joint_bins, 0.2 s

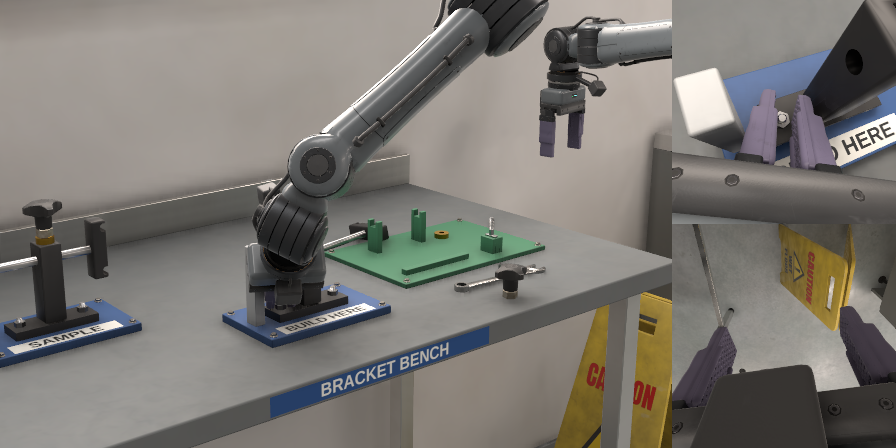R joints 23 4 9 62 1 -86 -10, 552 -335 57, 0 0 -100, 0 -100 0, 94. L joints 24 55 -66 19 -20 63 -147, 383 641 42, 58 -46 -67, -62 -78 0, 17. Torso joints 662. Base. Camera -630 1628 557, 65 -70 -28, -74 -68 -1

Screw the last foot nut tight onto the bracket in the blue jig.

127 128 128 130 128 127 128 255 108 151 152 167 122 113 126 47 127 128 128 128
